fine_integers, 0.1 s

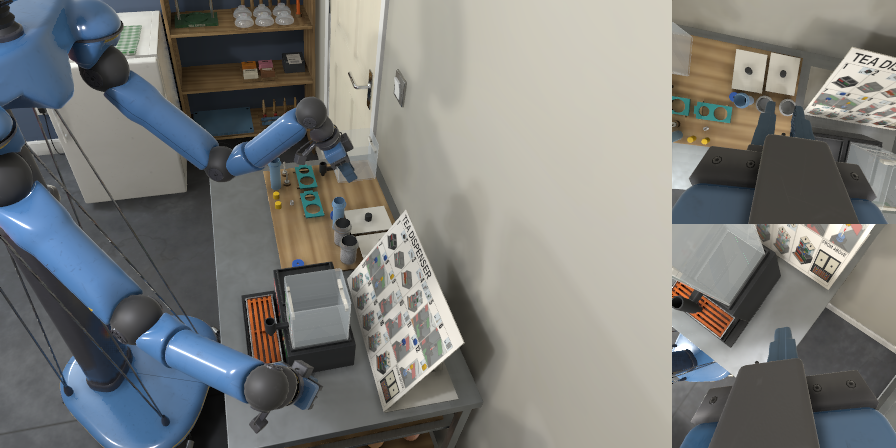R 684 -333 199, 24 52 -82, 91 -42 0, 0. L 694 224 325, 44 16 -89, 34 -94 0, 24. Base. Camera 785 -861 1194, -8 71 -70, 99 14 3
68421,-33290,19949,-22953,-14663,-7186,0,69435,22419,32536,-29282,-5207,-7216,2411,0,0,0

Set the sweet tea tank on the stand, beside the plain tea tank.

68428,-33286,19945,-22958,-14666,-7183,11,68356,27538,31595,-29252,-5233,-7174,2411,4,-5,-4
